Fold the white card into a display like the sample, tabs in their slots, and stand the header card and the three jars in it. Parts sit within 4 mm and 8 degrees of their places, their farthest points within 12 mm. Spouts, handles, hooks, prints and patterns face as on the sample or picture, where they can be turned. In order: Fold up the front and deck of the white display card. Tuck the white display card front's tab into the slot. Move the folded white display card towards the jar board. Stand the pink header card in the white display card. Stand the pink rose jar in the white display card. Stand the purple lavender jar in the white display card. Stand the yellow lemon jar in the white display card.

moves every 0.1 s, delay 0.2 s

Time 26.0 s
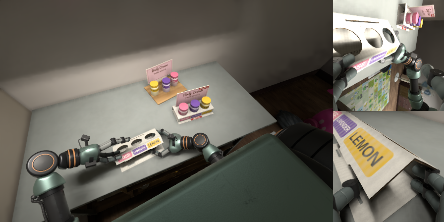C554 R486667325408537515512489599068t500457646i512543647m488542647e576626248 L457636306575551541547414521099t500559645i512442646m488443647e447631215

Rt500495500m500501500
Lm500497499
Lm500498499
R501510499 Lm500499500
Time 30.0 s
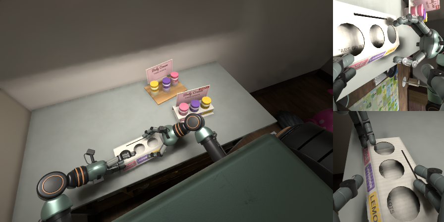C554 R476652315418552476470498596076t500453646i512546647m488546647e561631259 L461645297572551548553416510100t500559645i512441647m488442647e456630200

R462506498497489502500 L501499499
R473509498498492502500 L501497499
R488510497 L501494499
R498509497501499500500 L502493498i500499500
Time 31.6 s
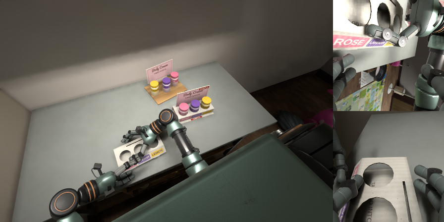C554 R458658313422547459454502589077t500453646i512546647m488546647e540630266 L469652290570547555539412526100t500559645i512442646m488442647e467625189

R501500498499500500500t500499499 L497504505
L497504505
L497503506
R501499499500500499500 L497502506
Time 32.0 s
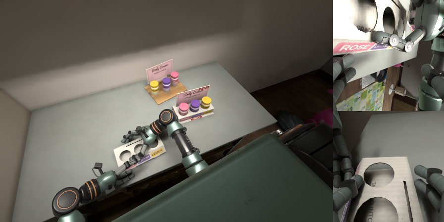C554 R458658313422547458454503589078t500452645i512546647m488547646e540630266 L467654292569547555540412525100t500559645i512442646m488442647e466626191

Rt500501501 L497501505
L497499505
R500500498499500500500m500497501 L498499505501500501500i500499500
Rm500496500 L498499505
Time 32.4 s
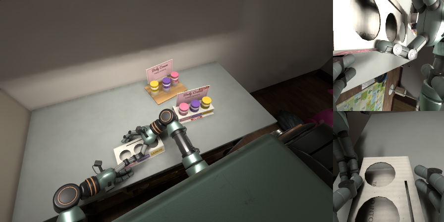C554 R459658313422547458454503589078t500452645i512546647m488549646e540630266 L466655294569547555540412525100t500559645i512442646m488442647e464627192

R501499498m500498500 L498499504501500500500
Rt500504500i500497500m500495500 L499499503
Rt500507500i500494500m500493501 L499499501
Rt500509499i500493499m500490500 L500499500i500501501
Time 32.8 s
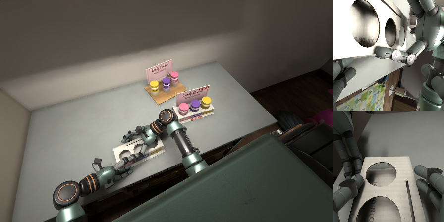C554 R459658312422547458455504589078t500454646i512546647m488550646e540630266 L465655296569547555540412525101t500559645i512441646m488442647e463628194

Rt500506499m500491500 Li500502501
Ri500497500m500490500
Rt500502500i500501500m500492500
R501500499t500501500m500493500 L500498500i500502500
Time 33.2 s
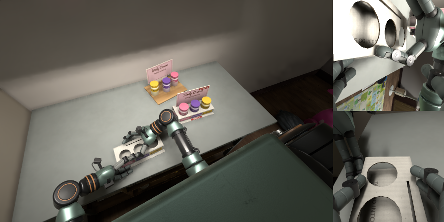C554 R459658312422547458455504589071t500457645i512539646m488551646e540630266 L465655296569547555540412525100t500559645i512441647m488442647e463628194

Rt500499500i500503500 L500497501
R501501498502500501500m500494500 L500497501
R501502497503500501500 L500498501i500503500
R501502497504500502500
R501502497504500502500i500501500
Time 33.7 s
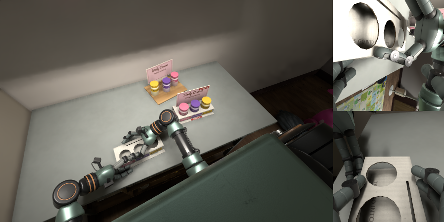C554 R459658312422547459455501589073t500456645i512542646m488550646e540630265 L465654297569547555540412525101t500559645i512440646m488442647e463628195

R501502498504500501500t500499500 L500498501i500505501
R501501498503499501500m500495500
R501501498502499501500 L499498501
Ri500501500 Li500506501
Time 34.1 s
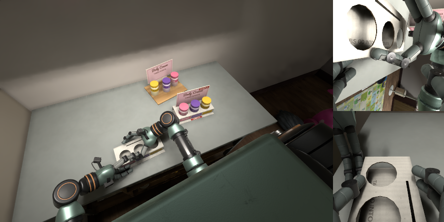C554 R459658312421547462454496589073t500456645i512542646m488550646e540630263 L465654297569547555540412525101t500559645i512440646m488442647e463628195

R501502498501500500500 L499498502
hold
R501502499 L500498500i500507501
R500502500500500500500 L501498498
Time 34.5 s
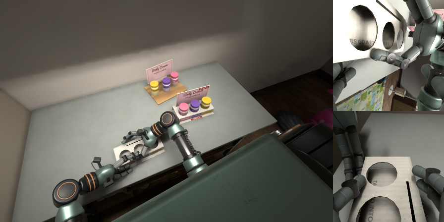C554 R459658312420547462455495589073t500457645i512543646m488551646e541631263 L465654297569547555539412526101t500559645i512440646m488442647e462628196

L502498498
hold
hold
L500499499i500502500
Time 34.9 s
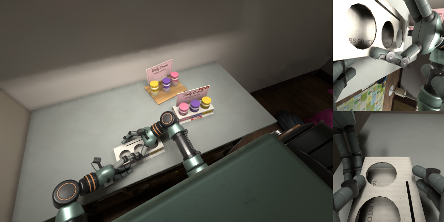C554 R459658312420547462455496589074t500456645i512543646m488550646e541630264 L465654297569547555540412525098t500559645i512445647m488442647e463628195

R500501500500500499500
R500500501499500499500t500497501i500503501m500498501 L501499497i500501500
R499499503499500499500t500493501i500508501m500502501 L502498495i500500499
R499498503498500499500t500490500i500510500m500505500 L504498493i500498500
R499497503497500499500t500491499m500505500 L505497491i500497500
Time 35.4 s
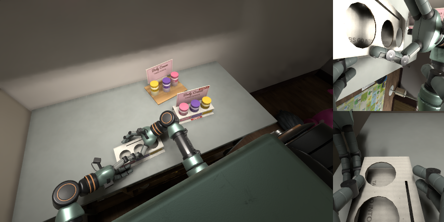C554 R458658313421547461455498589076t500454646i512545647m488549646e540630264 L465654296569547555540412525098t500559645i512446647m488442647e463628194

R499497503498500499500 L505496490i500497500
R498497503499500499500t500498500i500502500 L505496490i500498500
R499498501499500499500 L504496491
R500498500i500501500 L503496493
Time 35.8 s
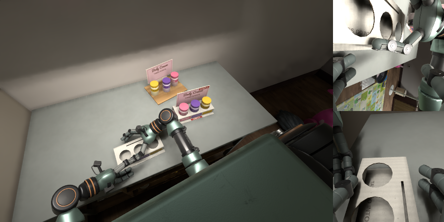C554 R458658314422547459454502589092t500445645i512553647m488554647e540630267 L467653293569547555540412525099t500559645i512443647m488442647e465627191

L502497496
hold
L501499499
hold
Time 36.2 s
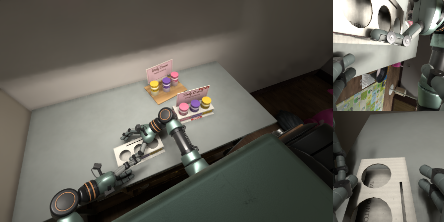C554 R458657315422547459454503589093t500444646i512554647m488554647e539630268 L468652290569547555540412525100t500559645i512442647m488442647e467625189

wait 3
L501499499
hold
hold
R501494499t500496500i500504500m500504500 L501495499
R503489500t500492500i500509500m500508500 L499490498
R510488502502500497500i500508500 L493483495
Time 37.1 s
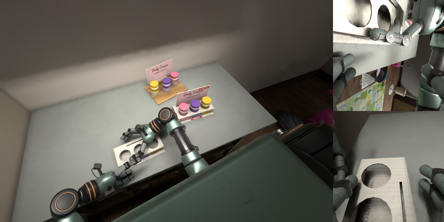C554 R458657315422547459454503589093t500444646i512554647m488554647e539630268 L468651290569547555540412525100t500559645i512442647m488442647e467625189

R517489504504500493500m500505500 L486478492
R522493505506501490500 L477479488
R526497506507501488500 L470482485
R525499505507501488500 L469485484
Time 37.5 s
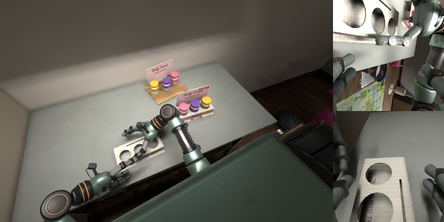C554 R463653316425554461455502589108t500437646i512562647m488562647e541631268 L464644288569547555540412525100t500559645i512442647m488442647e454626183

R522499505506501489500 L473487486
R518501504505501492500 L479490489
R511503502503500496500 L487493493
R506503500501500498500 L494496496
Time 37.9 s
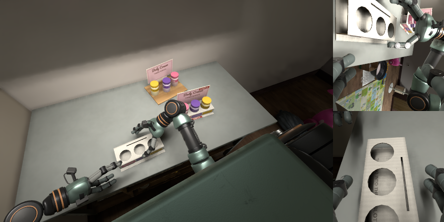C554 R474653319435570469457501590109t500436646i512562647m488562647e546631268 L451638282569547555540412525100t500559645i512442647m488442647e425617172

L498498498
hold
hold
R500500499
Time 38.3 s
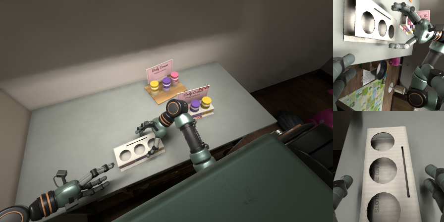C554 R476654320437572470457500590109t500436646i512562647m488562647e546631268 L448636281569547555540412525100t500559645i512442647m488442647e419614170

R500504499
R501509499
R501516499501499500500
R501521500
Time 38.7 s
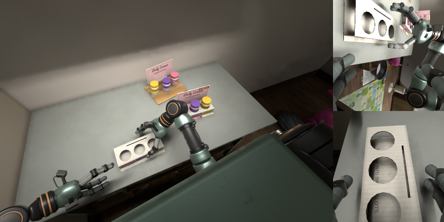C554 R475656319437572470457501590109t500436646i512562647m488562647e546631268 L448637281569547555540412525100t500559645i512442647m488442647e419614170

R501519500
R501512500
R500505499
hold
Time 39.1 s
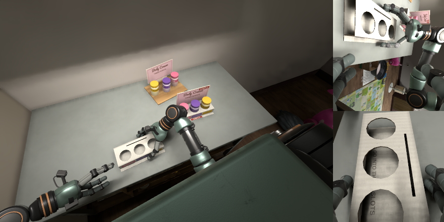C554 R475664320438572470456500590109t500436646i512562647m488562647e547631267 L448637281569547555540412525100t500559645i512442647m488442647e419614170

R501499499
hold
hold
hold
R501499500
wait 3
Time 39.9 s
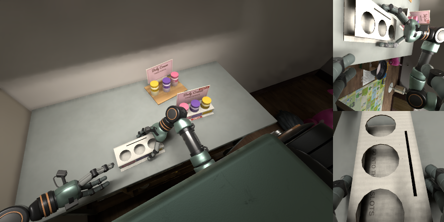C554 R475665320438572470456500590109t500436646i512562647m488562647e547631266 L448637281569547555540412525100t500559645i512442647m488442647e419614170

Rt500510500i500492500m500492500
Rt500513500i500489500m500488500
Ri500489500m500489500
Rt500506500i500496500m500496500
Rt500495500i500499500m500499500
Rt500499501i500497500m500497500
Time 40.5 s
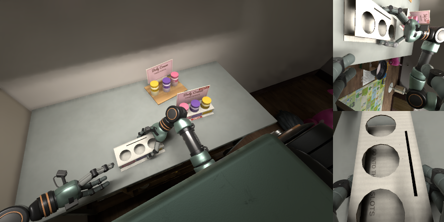C554 R475665320438572470456500590091t500446646i512554647m488554647e547631266 L448637281569547555540412525100t500559645i512442647m488442647e419614170

Rt500504501i500495500m500494500
Ri500494501m500494501
Rt500510500i500491500m500491500
Ri500491500m500491500
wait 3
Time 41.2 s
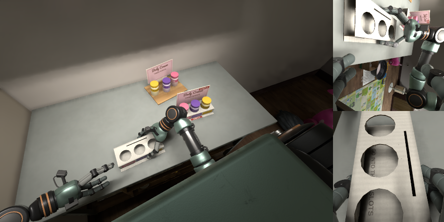C554 R475665320438572470456500590090t500444646i512551647m488551647e547631266 L448637281569547555540412525100t500559645i512442647m488442647e419614170

R502494500
R503487500
R502477500
R502469502
R504462510500502500500
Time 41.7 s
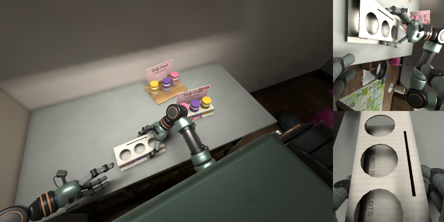C554 R476659320438572470456500590090t500444646i512551647m488551647e547631267 L448637281569547555540412525100t500559645i512442647m488442647e419614170

R506460520499503500500
R508465532499505501500
R511474541500506501500
R512478546500507500500
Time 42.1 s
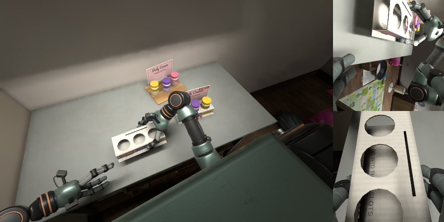C554 R478644328436572473461500592090t500444646i512551647m488551647e550630279 L448637281569547555540412524100t500559645i512442647m488442647e419614170

R512479545500507500500
R514478545500508500500
R515479543500508500500
R518478543501508501500
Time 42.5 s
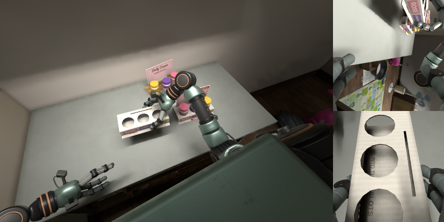C554 R483634349434572479471501596090t500444646i512551647m488551647e558624297 L448637281569547555540412525100t500559645i512442647m488442647e419614170

R521478543501507501500
R524479540500507500500
R527478539500508500500
R529478537501508500500
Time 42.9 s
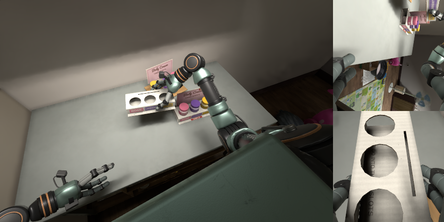C554 R490626365432572486480500598090t500444646i512551647m488551647e563618308 L448636281569547555540412525100t500559645i512442647m488442647e419614170

R531478535501507500500
R532479534500507500500
R531480533500507500500
R527482529501506500500
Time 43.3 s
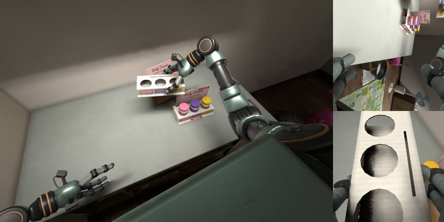C554 R503617382431572494491500600090t500444646i512551647m488551647e572608318 L448636280569547555540412525100t500559645i512442647m488442647e419614169

R523485523501505500500
R514492514500504500500
R506499506
R502501501
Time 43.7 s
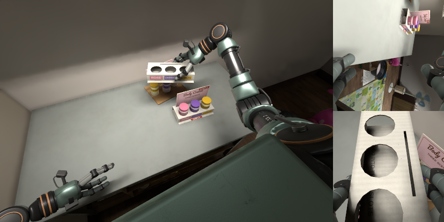C554 R515610395430572500500500600090t500444646i512551647m488551647e577599325 L448636280569547555540412525100t500559645i512442647m488442647e419614169

hold
hold
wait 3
R499499498
hold
